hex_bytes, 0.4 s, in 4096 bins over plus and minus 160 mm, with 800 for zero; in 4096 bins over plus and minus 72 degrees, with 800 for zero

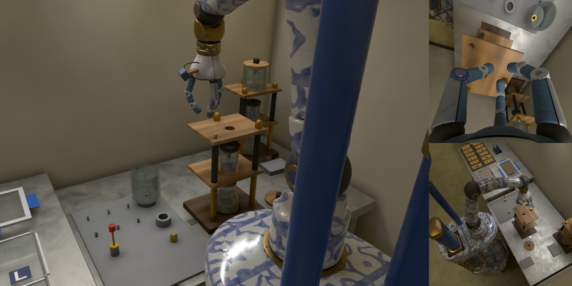R -10 340 913, -1 100 4, -37 -4 93, 29, tips 0 -22 146, 20 11 146, -21 12 146. Base. Camera 676, 1 43 90, 100 -3 0

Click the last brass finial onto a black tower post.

B2256C9CB8178007AEC43800800800800800800800800800800800800
